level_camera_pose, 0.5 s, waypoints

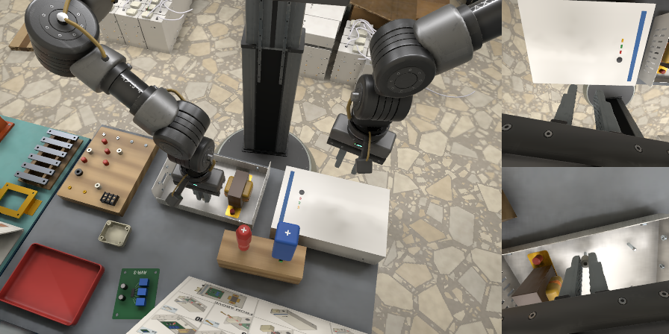R -118 754 358, 0 100 -1, -96 0 28, 11. L 209 601 360, 0 100 0, -89 0 45, 26. Base. Camera 794, 0 86 51, 100 0 0
R471689340500600499404500528011 L552650340500600500411500545026 B500500500

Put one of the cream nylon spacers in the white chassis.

R470694339500600499404500528000
